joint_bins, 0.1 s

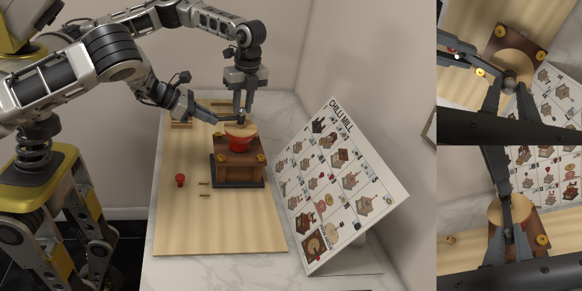R joints 119 -13 -120 102 -132 72 125, 469 125 209, 87 15 -47, 17 -99 0, 15. L joints 111 21 -108 65 -69 89 157, 549 137 243, 0 0 -100, 90 43 0, 24. Torso joints 480. Camera 531 -693 706, -4 81 -58, 99 9 6

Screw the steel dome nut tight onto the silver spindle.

128 128 128 128 128 128 128 35 127 128 128 128 128 127 128 27 128
